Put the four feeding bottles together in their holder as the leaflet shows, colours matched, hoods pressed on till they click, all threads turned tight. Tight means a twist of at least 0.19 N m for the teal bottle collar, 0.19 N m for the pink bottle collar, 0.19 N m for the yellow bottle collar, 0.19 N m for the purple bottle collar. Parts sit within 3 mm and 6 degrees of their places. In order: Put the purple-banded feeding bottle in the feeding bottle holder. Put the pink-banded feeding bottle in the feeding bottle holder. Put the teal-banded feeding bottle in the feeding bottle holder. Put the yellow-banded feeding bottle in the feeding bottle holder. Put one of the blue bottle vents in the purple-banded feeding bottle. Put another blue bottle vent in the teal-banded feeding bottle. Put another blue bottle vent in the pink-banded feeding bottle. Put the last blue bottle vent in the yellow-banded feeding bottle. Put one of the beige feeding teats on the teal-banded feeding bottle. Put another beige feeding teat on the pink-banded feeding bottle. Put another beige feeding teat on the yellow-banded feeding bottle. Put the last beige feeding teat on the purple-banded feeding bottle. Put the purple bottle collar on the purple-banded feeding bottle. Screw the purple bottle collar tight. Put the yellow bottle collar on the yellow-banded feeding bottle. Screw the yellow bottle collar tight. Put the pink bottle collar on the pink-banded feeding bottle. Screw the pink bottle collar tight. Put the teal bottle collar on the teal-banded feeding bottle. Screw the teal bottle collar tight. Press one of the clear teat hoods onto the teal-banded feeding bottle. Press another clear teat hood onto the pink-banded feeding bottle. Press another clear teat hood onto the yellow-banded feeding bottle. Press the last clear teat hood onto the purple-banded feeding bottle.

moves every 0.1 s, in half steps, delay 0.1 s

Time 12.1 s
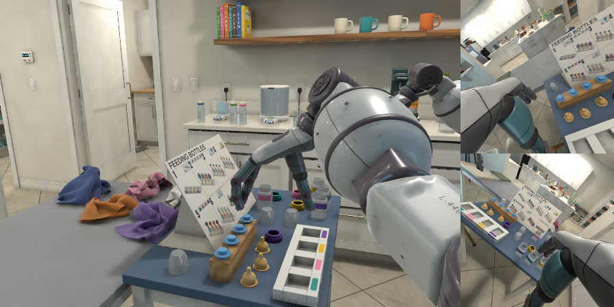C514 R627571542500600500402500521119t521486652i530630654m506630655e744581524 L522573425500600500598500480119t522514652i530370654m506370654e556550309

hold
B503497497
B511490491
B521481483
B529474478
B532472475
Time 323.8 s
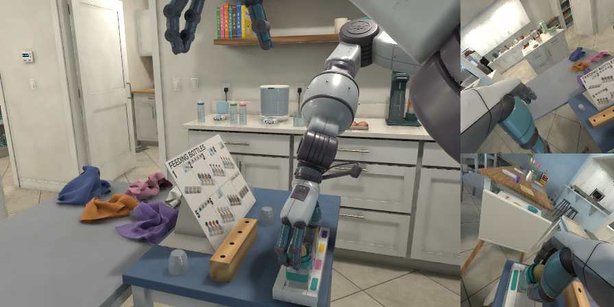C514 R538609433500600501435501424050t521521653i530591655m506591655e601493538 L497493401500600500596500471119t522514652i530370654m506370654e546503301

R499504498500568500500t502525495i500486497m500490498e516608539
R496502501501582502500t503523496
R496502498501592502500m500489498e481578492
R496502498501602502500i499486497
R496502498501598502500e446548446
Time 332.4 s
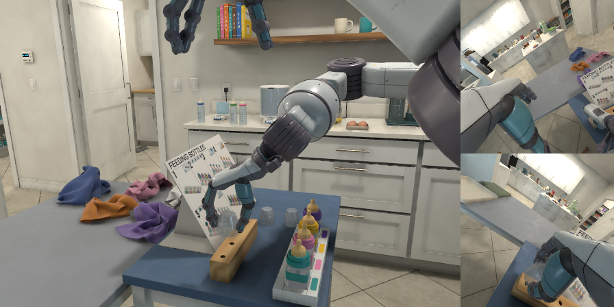C514 R501592444489599504406489533042t522525653i530587655m506588655e591514532 L497493401500600500596500471119t522514652i530370654m506370654e545504302

R608476461503500503500e507484505
R611486461503500503500e502490499
R609490463e498494494
R600496468503500500500e494500492
R582502474e492504491
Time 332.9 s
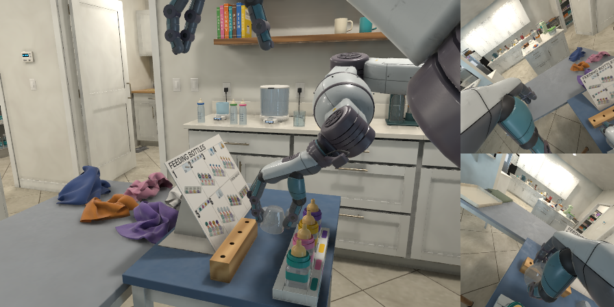C514 R528587435485599505407484533042t522525653i530587655m506588655e592511533 L497493401500600500596500471119t522514652i530370654m506370654e545504302

R557518482e491512489
R531536490e491520489
R512554496e492532494
R502560499e492536491
R500548500e496528495
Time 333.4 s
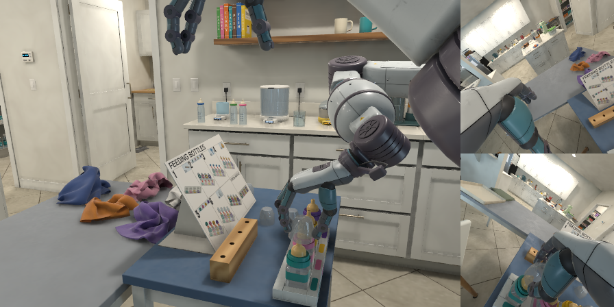C514 R539594432485599506407484532042t522525653i530587655m506588655e590517531 L497493401500600500596500471119t522514652i530370654m506370654e545504302

hold
R501506502
hold
hold
R500508500
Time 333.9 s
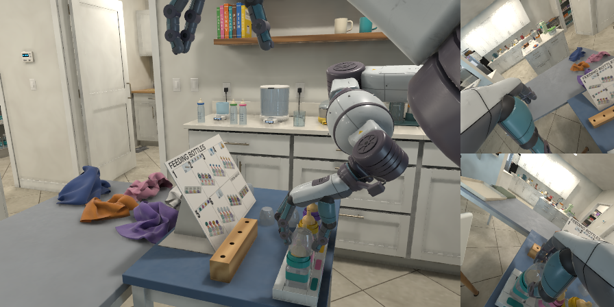C514 R539599432485599506407484532042t522525653i530587655m506588655e590519531 L497493401500600500596500471119t522514652i530370654m506370654e546503302

R498514501
R495512504
R491504505
R490504503496500493500
R491506502495500484500
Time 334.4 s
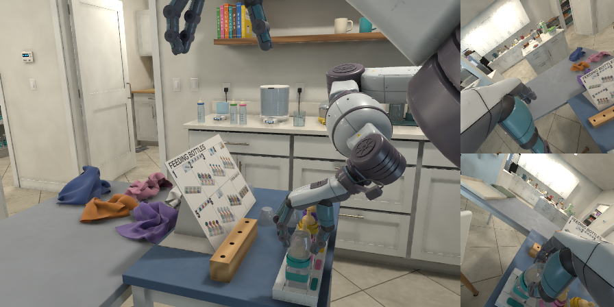C514 R537601433487599505406486533042t522525653i530587655m506588655e591521531 L497493401500600500596500471119t522514652i530370654m506370654e546503302

R491504502494500479500e506492508
R494504502492500481500e506490508
R497500500494500487500
hold
R500498500
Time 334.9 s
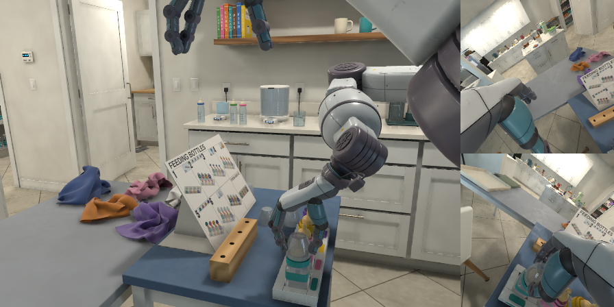C514 R537602433500600501406500533042t522525653i530587655m506588655e592519533 L496493401500600500596500471119t522514652i530370654m506370654e545504302

hold
hold
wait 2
R500506500
R500512500
R500516500t502518497i499488497
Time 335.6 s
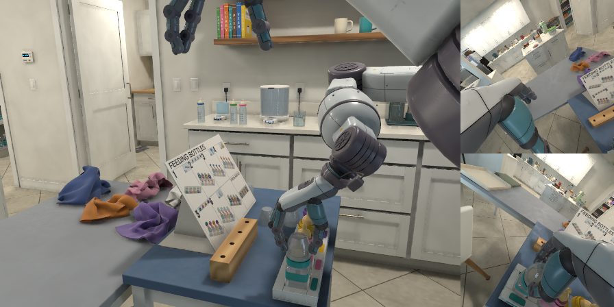C514 R537603433500600501406500533042t522525653i530587655m506588655e592520533 L497493401500600500596500471119t522514652i530370654m506370654e545503302

R500516500
R501520502
R501522502
R501524502
hold
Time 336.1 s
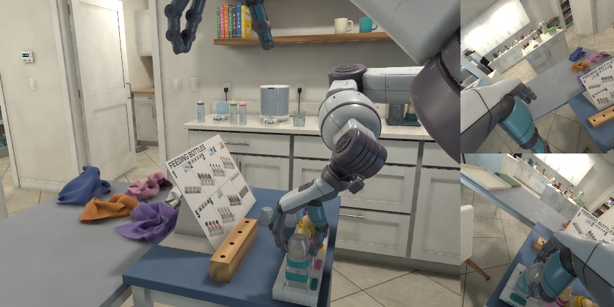C514 R537604433500600501406499533042t522525653i530586654m506587654e592521533 L497493401500600500596500471119t522514652i530370654m506370654e546504302

hold
hold
hold
hold
hold
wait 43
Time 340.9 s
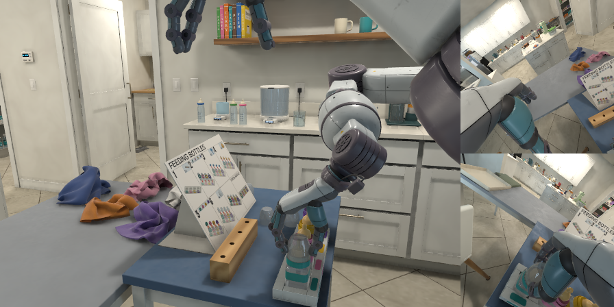C514 R537604433500600501406499533042t522525653i530586654m505587654e592521533 L497493401500600500596500471119t522514652i530370654m506370654e545503302

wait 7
R501510502t501514498i500491498m500496499
R501502502t500505500i500497500m500498500
R498500501t500499500i500501500m501500500
Rm500501500
Ri500501500
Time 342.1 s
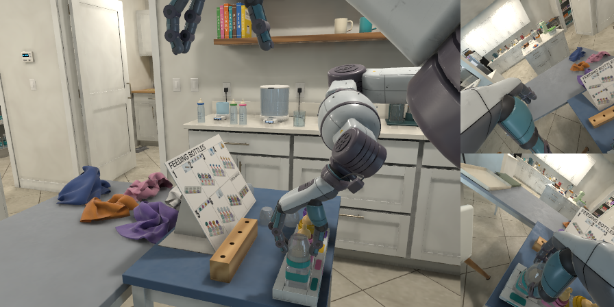C514 R537603433500600501406500533045t522523654i530588655m506588654e592521533 L496493401500600500596500471119t522514652i530370654m506370654e545503302

Rt500500499i500501500m500501500
Rt500498500i500503500m500503500
R500496500t500494500i500509500m500509500
R500476500t500491500i500513500m500512500
R500454500t500490500i500512500m500512500e503468503
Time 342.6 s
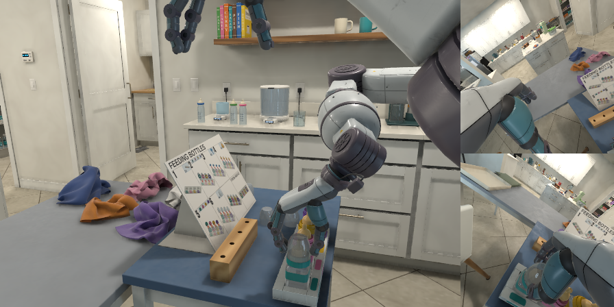C514 R537602433500600501406500533059t522518653i530596655m505597654e592520533 L496493401500600500596500471119t522514652i530370654m506370654e545503302

R501444507t500492500i500509500m500509500e509460511
R500446518t500496500e517464517
R497462547500502500500e533476535
R493476573500506500500e550482552
R493492596499512498500e562492560
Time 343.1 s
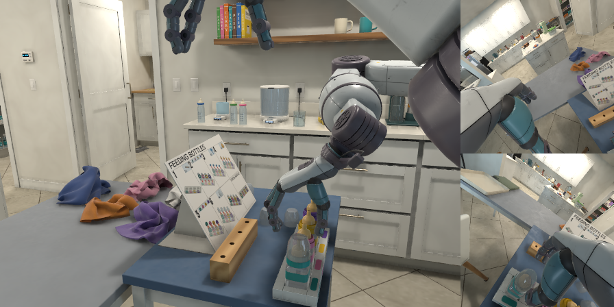C514 R536591439500600501406499534075t522510653i530605655m505605654e599512540 L497493400500600500596500471119t522514652i530370654m506370654e545504302

R492498607500516500500e566496559
R493506612500518500500e569502560
R493510612500518500500e569506552
R493516612500520500500e566508549
R489516613500520500500e563508542
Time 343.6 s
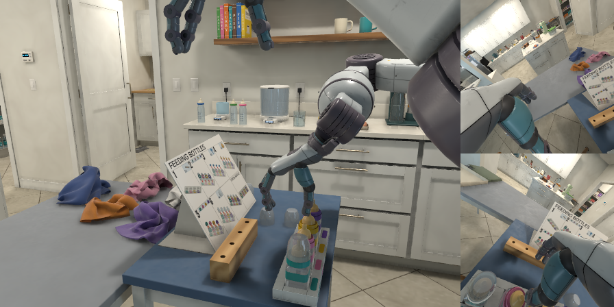C514 R534591466500600500412500547075t522510653i530605655m505605654e616512554 L497493401500600500596500471119t522514652i530370654m506370654e546503301

R490530608500520500500e555516535
R488534605500520500500e550514529
R489542604500520500500
R488540603501520502500
R491542603501520502500e539516520
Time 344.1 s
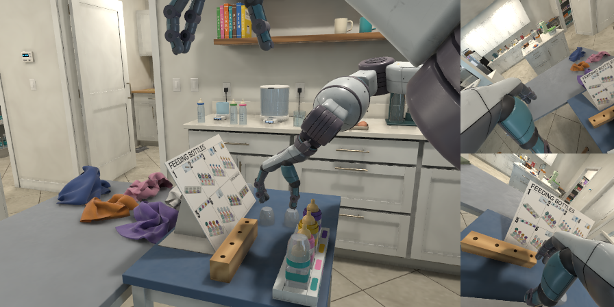C514 R531599493500600500421501561075t522510653i530605655m505605654e629517562 L497493401500600500596500471119t522514652i530370654m506370654e545504302

R491540606501520502500
R491540606500520500500
R493546602500518500500
R492544592501514502500e527514511
R495546576501508502500e518514506
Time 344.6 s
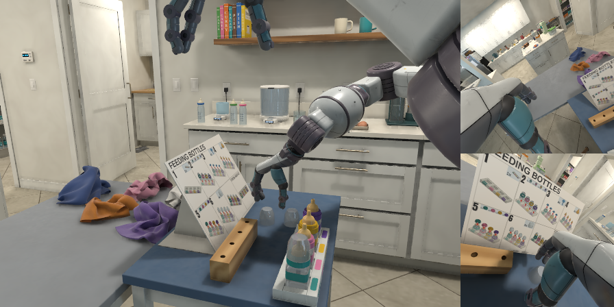C514 R529610519500600499432501574075t522510653i530605655m505605654e638521566 L497493401500600500596500471119t522514652i530370654m506370654e545504302

R496542549501504502500e511512504
R499540524
R498524507
hold
hold
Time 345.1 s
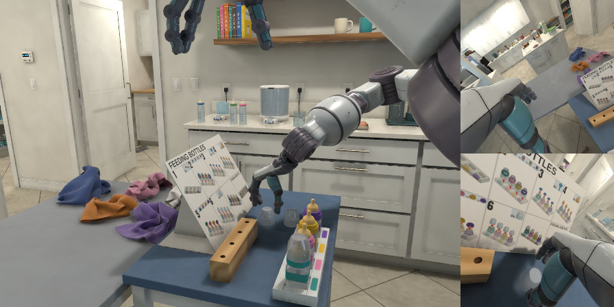C514 R528619529500600500435500576075t522510653i530605655m505605654e639524567 L496493401500600500596500471119t522514652i530370654m506370654e545504302

hold
hold
R500520500t500503500i500499500m500498500
R498538501502500499500t500507500i500495500m500495500
R498544501
R498534501i500495500m500495500
